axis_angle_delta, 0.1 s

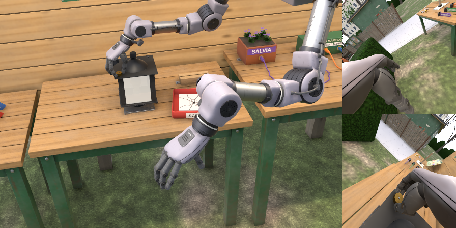R 562 -384 229, 0 1 -100, 100 5 0, 23, tips 8 26 124, 22 62 125, 5 65 125, -12 41 56, -27 38 53. L 592 425 346, 0 0 -100, -100 0 0, 96, tips 15 12 123, 26 -105 124, 5 -106 125, -16 -106 122, -40 -102 103. Base. Camera 846 1102 1026, -27 -78 -57, -93 36 -4

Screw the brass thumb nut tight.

right position: 0.1 -0.1 1.5; rotation: -0.17 0.09 -0.98 0.2; gripper: 2.3; thumb: 0.1 0.0 0.0; index: 0.0 0.1 0.0; middle: 0.0 0.0 0.0; ring: 0.0 0.0 0.0; little: 0.0 0.0 0.0
left position: 0.0 0.0 0.0
base: 0.0 0.0 0.0
